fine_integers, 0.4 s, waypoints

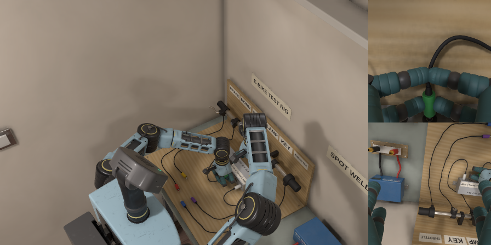R 468 -45 1203, 0 0 -100, 0 100 0, 112, tips 19 -66 131, 19 66 131, -19 66 131, -19 -66 131. L 543 203 818, 0 -1 -100, 18 98 -1, 0, tips 19 4 108, 19 -6 108, -19 -12 107, -19 11 107. Base. Camera -204 -709 2398, 38 59 -71, 80 -60 -7
46767,-4515,120266,-1,-31397,31,11170,1858,-6586,13115,1857,6570,13121,-1857,6570,13121,-1857,-6570,13121,54334,20303,81767,-2811,-31283,92,0,1856,445,10778,1857,-594,10839,-1857,-1153,10745,-1857,1106,10726,0,0,0

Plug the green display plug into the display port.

46751,-4507,120273,-1,-31406,30,11170,1858,-6583,13116,1857,6567,13123,-1857,6567,13123,-1857,-6567,13122,56040,20018,81816,-2958,-31292,83,98,1857,-1048,9313,1857,1555,8418,-1857,960,8584,-1857,-968,8578,36,-8,-7
